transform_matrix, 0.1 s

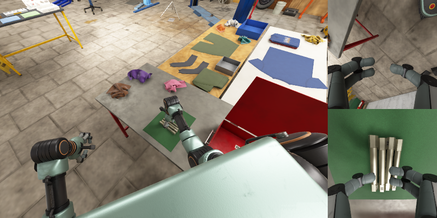R 489 -203 901, 0 0 -100, 55 -83 0, 24, tips 0 -21 129, 12 20 130, -12 20 131. L 441 266 1042, 37 0 -93, -87 34 -35, 27, tips 0 23 130, 12 -22 131, -12 -22 131. Base. Head -20 54. Camera 122 -25 1648, 54 -20 -81, -34 -94 0
right matrix: 0.833 0.554 0.002 0.489 0.554 -0.833 0.000 -0.203 0.001 0.002 -1.000 0.901; gripper: 0.024; thumb: 0.000 -0.021 0.129; index: 0.012 0.020 0.130; middle: -0.012 0.020 0.131
left matrix: -0.320 -0.871 0.373 0.441 -0.939 0.344 -0.004 0.266 -0.125 -0.352 -0.928 1.042; gripper: 0.027; thumb: 0.000 0.023 0.130; index: 0.012 -0.022 0.131; middle: -0.012 -0.022 0.131
base: 0.000 0.000 0.000
head: -0.352 0.950

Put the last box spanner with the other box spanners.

right matrix: 0.763 0.647 0.011 0.484 0.647 -0.763 -0.003 -0.207 0.006 0.010 -1.000 0.920; thumb: 0.000 -0.022 0.129
left matrix: -0.320 -0.871 0.374 0.440 -0.939 0.344 -0.003 0.266 -0.126 -0.352 -0.927 1.043; gripper: 0.028
head: -0.354 0.949
